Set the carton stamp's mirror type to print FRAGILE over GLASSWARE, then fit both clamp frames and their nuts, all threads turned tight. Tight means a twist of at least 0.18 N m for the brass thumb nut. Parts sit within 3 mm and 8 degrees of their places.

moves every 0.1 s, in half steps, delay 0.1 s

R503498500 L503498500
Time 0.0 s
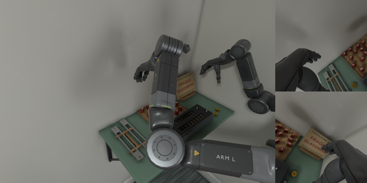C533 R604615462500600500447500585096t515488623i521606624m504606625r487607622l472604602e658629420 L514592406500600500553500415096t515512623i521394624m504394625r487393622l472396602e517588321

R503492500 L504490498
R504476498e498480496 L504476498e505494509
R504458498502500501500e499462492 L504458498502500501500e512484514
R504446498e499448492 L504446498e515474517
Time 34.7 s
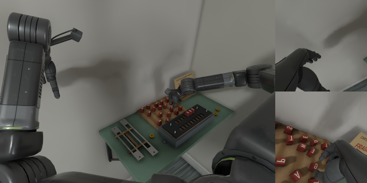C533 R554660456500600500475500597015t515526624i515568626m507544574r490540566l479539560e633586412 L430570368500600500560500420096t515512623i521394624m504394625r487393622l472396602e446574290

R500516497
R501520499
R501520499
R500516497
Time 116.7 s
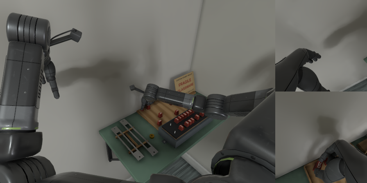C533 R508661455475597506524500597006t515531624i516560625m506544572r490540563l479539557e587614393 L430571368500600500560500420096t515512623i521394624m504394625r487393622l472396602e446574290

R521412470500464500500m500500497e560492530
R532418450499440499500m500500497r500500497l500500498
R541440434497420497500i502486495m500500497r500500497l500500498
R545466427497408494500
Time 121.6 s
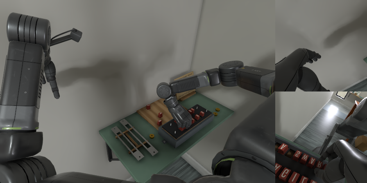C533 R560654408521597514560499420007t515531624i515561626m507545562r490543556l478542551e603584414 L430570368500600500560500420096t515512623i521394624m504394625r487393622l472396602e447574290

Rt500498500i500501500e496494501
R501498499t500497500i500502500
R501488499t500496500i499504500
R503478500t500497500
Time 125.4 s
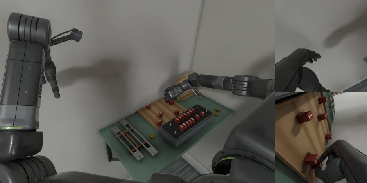C533 R551666480464579550418500442004t516533623i516560624m506543572r490540564l479539558e620597410 L430570368500600500560500420096t515512623i521394624m504394625r487393622l472396602e447574290

Rt499495502i499506502r500500502
Ri499503500
Rt500498501
hold
R500496500
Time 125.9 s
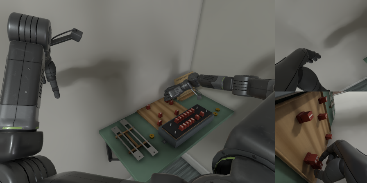C533 R551666480464579550418500442011t515528625i515565625m506543574r490540566l478539560e620597410 L430570368500600500560500420096t515512623i521394624m504394625r487393622l472396602e447574290

hold
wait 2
Rt500507499i500496500
hold
Rt500506500i500496500
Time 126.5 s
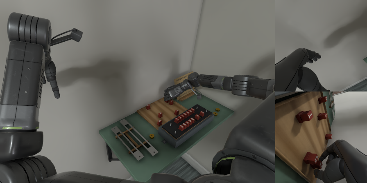C533 R551666480464579550418500442010t515529625i515565625m506543574r490540566l478539560e619597410 L430570368500600500560500420096t515512623i521394624m504394625r487393622l472396602e447574290

Rt500504500i501495500
R501496499t500499500i500499500
R501492499t501505498i501494498m500500499r500500499l501500499e504490504
R501476499t501510496i501489496m500500497r500500497l501500497
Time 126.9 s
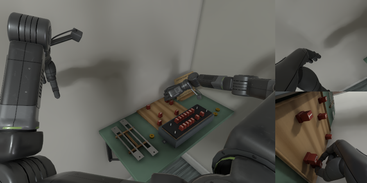C533 R551666480464579550418500442004t515534625i516562626m506543574r490540566l478539560e620597410 L430570368500600500560500420096t515512623i521394624m504394625r487393622l472396602e447574290

R501458496t501514495i502487495
R501446487m500500497r500500497
R499450475i502488496m500500497r500500497l501500497
R496468449500496500500m500500497
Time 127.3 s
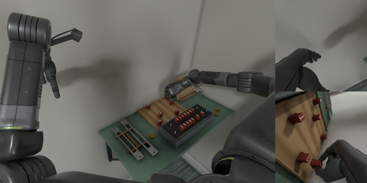C533 R551659479464579550418500442002t515535624i516560625m506543571r490540563l479539557e626592411 L430570368500600500560500420096t515512623i521394624m504394625r487393622l472396602e446574290

R493492427m500500497r500500497
R493520427500496500500m500500497r500500497l500500498
R495536442
R496540466m500500497r500501498l500501498e500514494
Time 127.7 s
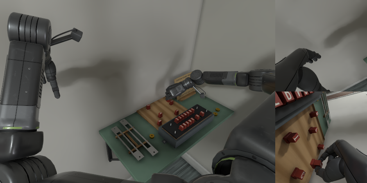C533 R549657467463579550419500441002t515535624i516560625m506544567r490540560l479539554e637590409 L430570368500600500560500420096t515512623i521394624m504394625r487393622l472396602e446574290

R498532487499498501500
R500516497
Rt502512496m500501498r499501499l500501499
hold
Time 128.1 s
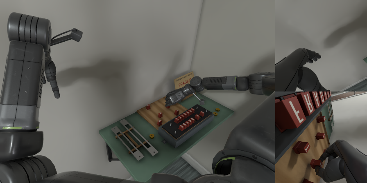C533 R549664463462579549420499440002t515535624i516560625m506544565r491541558l479540552e636593408 L430570368500600500560500420096t515512623i521394624m504394625r487393622l472396602e447574290

hold
R499498501500500503500r500501499l500501499
R497500506497498506500
hold
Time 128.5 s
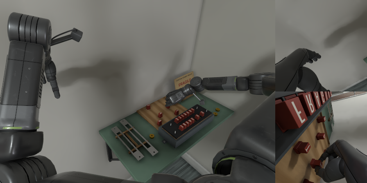C533 R549664463462578549420499440002t516535624i516560625m506545563r490541557l478541551e636593408 L430570368500600500560500420096t515512623i521394624m504394625r487393622l472396602e447574290

hold
hold
hold
R501498499
R501502499
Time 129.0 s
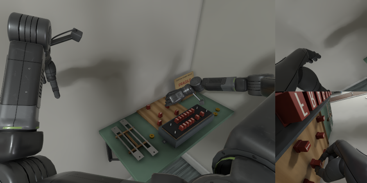C533 R548664463460578547421496439002t516535624i516560625m506545563r490542556l478542551e635595408 L430570368500600500560500420096t515512623i521394624m504394625r487393622l472396602e447574290

R499506499501498499500
R499508499
R500506497
hold
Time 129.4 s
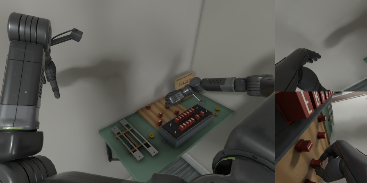C533 R548666463460578547421497438002t516535624i516560625m506545563r490542556l478542551e634595408 L430570368500600500560500420096t515512623i521394624m504394625r487393622l472396602e447574290

hold
Rt501509497i502491497r500501500
Rt500503499i500497499
Rt500499500i500501500r500499500
Rt500499500r500499500
Rt500498500i500502500
Rt501498500i500502500
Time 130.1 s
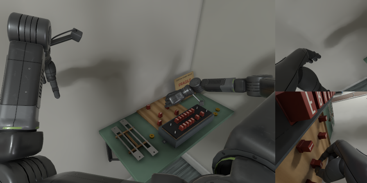C533 R548666463460578548421497438005t515534624i516562625m506545563r490542556l478542551e634596408 L430570368500600500560500420096t515512623i521394624m504394625r487393622l472396602e447574290

R500492500t501496500i500504500
R499482499t500495500m500500502r500500502l500499501
R500462497500504500500r500500504l500498504
R500442497499510499500t499497500m500498507r500499503l500499503
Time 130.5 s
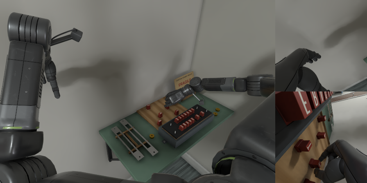C533 R548664463460579548421497439011t516529624i516566625m506545564r490541557l478541551e635595408 L430570368500600500560500420096t515512623i521394624m504394625r487393622l472396602e447574290

R499424499496526496500i499501500m500498505r500499506l501499505
R496420496491540495500m500500503e527416521
R496438496490542496500t500499501m500500502r500500504l500500503e513418521
R497466497491538497500m500500502r500500502l500500502
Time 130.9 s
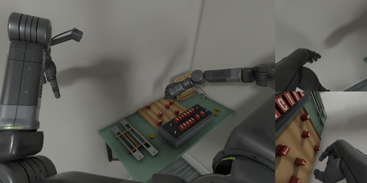C533 R548650463473581552410498456013t515527624i515567625m506543569r490540563l479540557e641583410 L430570368500600500560500420096t515512623i521394624m504394625r487393622l472396602e447574290

R497482497491534497500m500500502r500500502l500500502
R497484497491534497500m500500502
R497484497491534497500m500500502e489468509
R497486497489536497500m500500502r500500501l500499501e496500501
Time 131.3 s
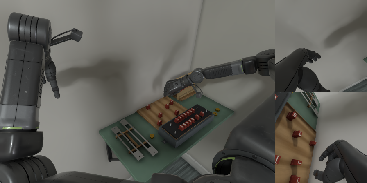C533 R548646463488585552402498480014t515527625i515567625m507543571r490540565l478540559e640571414 L430570368500600500560500420096t515512623i521394624m504394625r487393622l472396602e447574290

R497492497487544499500m500500502e497526497
R497496500487550502500m500501502e497540494
R496498501487556502500e489548495
R497512503483568503500
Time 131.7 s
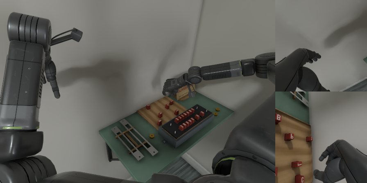C533 R548645463504589545401498512014t515527625i515567625m507543573r490540566l478539560e639574413 L430570368500600500560500420096t515512623i521394624m504394625r487393622l472396602e447574290

R497528503480582506500
R497548503482584507500
R497558503485578510500
R500552500489558509500
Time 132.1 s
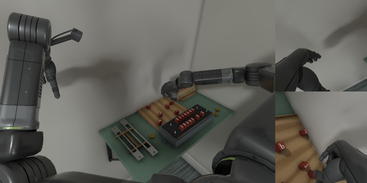C533 R548653463520595525423499564014t515527625i515567625m507543574r490540566l478539560e632584413 L430570368500600500560500420096t515512623i521394624m504394625r487393622l472396602e447574290

R501534499494536506500
R501516499497518503500
hold
hold
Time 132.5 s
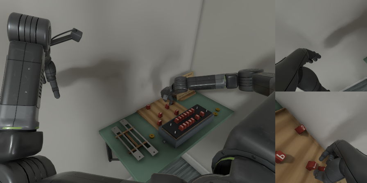C533 R548660463521597515440500580014t515527625i515567625m507543574r490540566l478539560e625591412 L430570368500600500560500420096t515512623i521394624m504394625r487393622l472396602e446574290

hold
R500510500500498500500
R500522500500496500500
R500528500
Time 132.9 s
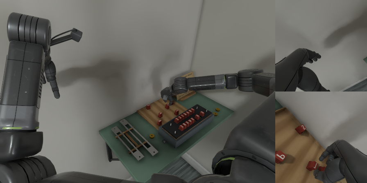C533 R548661463521597515439500580014t515527625i515567625m507543574r490540566l478539560e625591412 L430570368500600500560500420096t515512623i521394624m504394625r487393622l472396602e446574290

R501524499
R501512499
R501502499
hold
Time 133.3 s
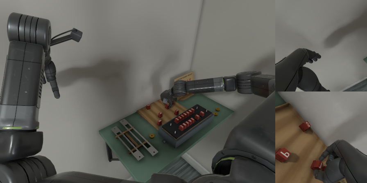C533 R548666463521597516439500579014t515527625i515567625m507543574r490540566l478539560e624593411 L430570368500600500560500420096t515512623i521394624m504394625r487393622l472396602e447574290

hold
Rt500506500i500496500
hold
Rt500506500i500496500
Rt500506500i501495500
Rt500501500i500499500
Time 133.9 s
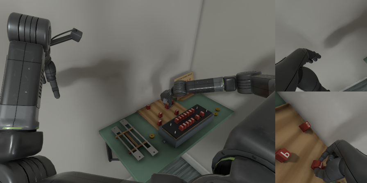C533 R548666463521597516439500579007t515532625i515564625m507543574r490540566l478539560e624593411 L430570368500600500560500420096t515512623i521394624m504394625r487393622l472396602e447574290

R501494499t501506498i501495498r500500499l501500499
R501478499t501511496i501490497m500500497r500500497l501500497e503486506
R501458499t501515495i502486496e509476508
R508432494m500500497r500500497e521468509
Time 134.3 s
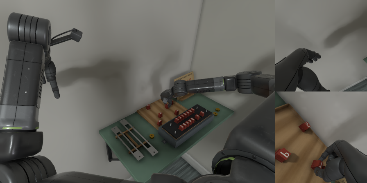C533 R548664463521597516439500579005t515533624i515563625m507544574r490540565l479539559e624592411 L430570368500600500560500420096t515512623i521394624m504394625r487393622l472396602e447574290

R518416484499500501500i502486496m500500497r500500497l501501497e533462509
R536410468494502503500m500500497
R556420451492502503500m500500497r500500497
R574444435489500503500m500500497r500500497l500500498
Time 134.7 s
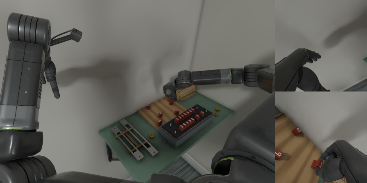C533 R551648460520597514439500579004t515534624i515563625m507544570r490540561l479540555e632585413 L430570368500600500560500420096t515512623i521394624m504394625r487393622l472396602e447574290

R583468428487500502500
R586486425486500503500m500500497r499501497l500500498
R586496422486500503500
R583502425486502503500m500500497l500501499
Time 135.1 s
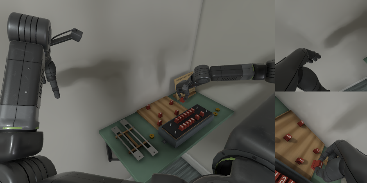C533 R568640445517598507439505579004t515534624i515563625m507544566r490540558l479540553e651578407 L430570368500600500560500420096t515512623i521394624m504394625r487393622l472396602e447574290

R579508429486502503500
R563526444487500502500m500501498r500501499l500501499
R542542462
R522542480497500500500
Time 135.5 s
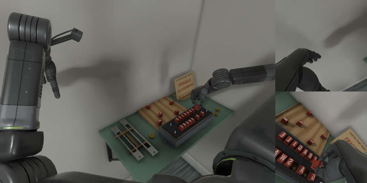C533 R583643431515599498439511579005t515534624i515563625m507544563r490541557l479541552e666572398 L430570368500600500560500420096t515512623i521394624m504394625r487393622l472396602e447574290

R508532491497500500500r500501499l500501499
R501516499
R499504499
hold
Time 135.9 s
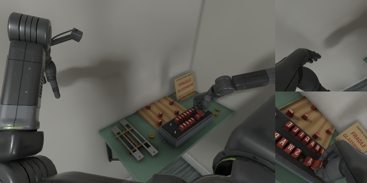C533 R586650429515599496439513578005t515534624i515563625m507545563r490542556l478542551e668572397 L430570368500600500560500420096t515512623i521394624m504394625r487393622l472396602e447574290

hold
R501500499501500501500
R501506499504500501500
R503510497504502501500
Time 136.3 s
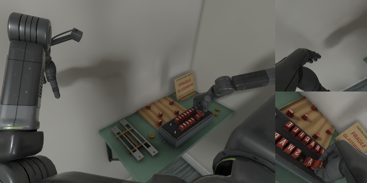C533 R586650429515599497439512579005t515534624i515563625m507545563r490542556l478542550e668572397 L430570368500600500560500420096t515512623i521394624m504394625r487393622l472396602e447574290

R503508497504500501500
R504504501
R503502503507500498500
R500502497520500494500
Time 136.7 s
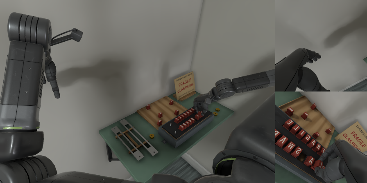C533 R587652429514599499439509579005t515534624i515562625m507545563r490542556l478542550e668573397 L430570368500600500560500420096t515512623i521394624m504394625r487393622l472396602e447574290

R497506489532500489500
R496508487531500491500e482520510
R497508492518502495500
R499508496
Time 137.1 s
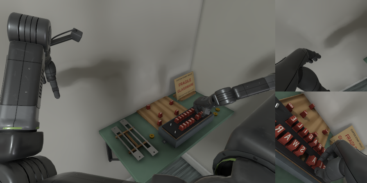C533 R586654428520596518440498580005t515533624i515562625m507545563r490542556l478542550e666576398 L430570368500600500560500420096t515512623i521394624m504394625r487393622l472396602e447574290

hold
R501502499
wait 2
Rt501509497i501491497
Rt500502499i500498499
Rt500499500i500501500
Rt500499500i500501500
Rt500498500i500502500
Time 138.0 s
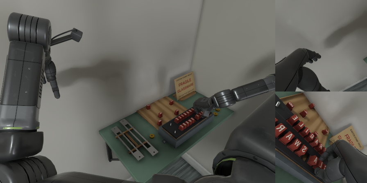C533 R586655428520596519440497580008t515532624i515564625m507545563r490542556l478542550e665577399 L430570368500600500560500420096t515512623i521394624m504394625r487393622l472396602e447574290

R501498499t500497500i500502500
R501488499t500495500i500504500
R499474499t500495500i500503500
R489454503499506504500i500501500m500499504r500500503l500498503
R478442512496516507500m500498507r500499504l500499503
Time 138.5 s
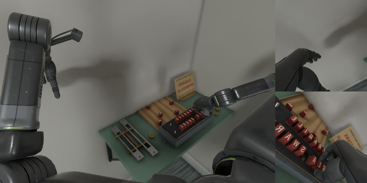C533 R587653428520596518440497580013t514528624i515567625m507545563r490542556l478542550e665576398 L430570368500600500560500420096t515512623i521394624m504394625r487393622l472396602e447574290

R452450526493534513500m499499509r500498507l501498506
R429470537489550520500l501499503
R409486549488562527500m499501504r500500504l501498503
R401494554491570530500m500500502r500500502l501499503e395550543
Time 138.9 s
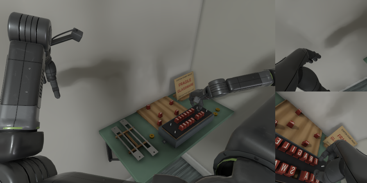C533 R577644432514599509460497592014t514526624i515567625m506543571r490540562l479540556e658579403 L430570368500600500560500420096t515512623i521394624m504394625r487393622l472396602e447574290

R399498553496572533500m500500502r500500502e389548535
R399496550501572534500r500500502l500500502e386548524
R402498547504572534500r500500502e381548514
R402502547509572534500l500500501e374544504
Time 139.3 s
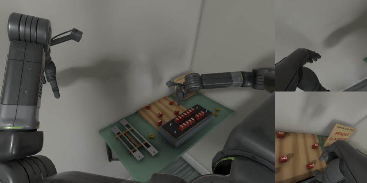C533 R555643444493600502511498599014t514526624i515567625m506543574r490540565l479539559e635589410 L430570368500600500560500420096t515512623i521394624m504394625r487393622l472396602e447574290

R399516547515572531500e365544493
R400534546519572529500e357542479
R412550540519564524500
R426558534519552518500
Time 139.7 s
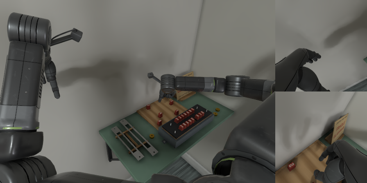C533 R533647455475595519561500580014t514526624i515567625m506543574r490541566l479539559e607598409 L430570368500600500560500420096t515512623i521394624m504394625r487393622l472396602e447574290

R440558525516542515500
R458544518514532511500
R475526512510520507500
R490510507
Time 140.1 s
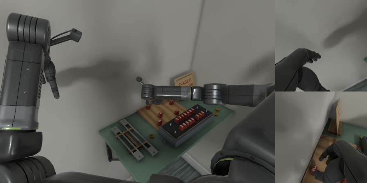C533 R519658461475589537583500556014t514526624i515567625m506543574r490541566l479539559e583602400 L430570368500600500560500420096t515512623i521394624m504394625r487393622l472396602e446574290

hold
hold
hold
hold
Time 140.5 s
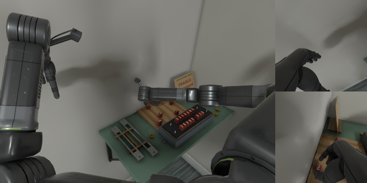C533 R518660462475588540585500553014t514526624i515567625m506543574r490541566l479539559e579602398 L430570368500600500560500420096t515512623i521394624m504394625r487393622l472396602e446574290

hold
R504500499
R506500500
hold
hold
